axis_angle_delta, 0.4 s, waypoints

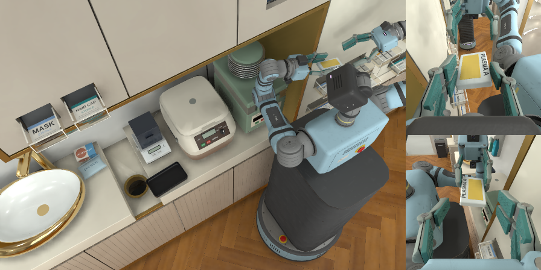R 194 -153 1347, 25 88 -41, 97 -25 5, 77. L 219 -56 1326, -22 -94 -26, -97 24 -4, 54. Camera -365 711 2390, 46 -19 -87, -49 -87 -7

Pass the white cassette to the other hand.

right position: 1.4 4.6 -2.1; rotation: -0.74 0.51 0.44 1.5
left position: 0.0 0.1 0.0; gripper: 4.5
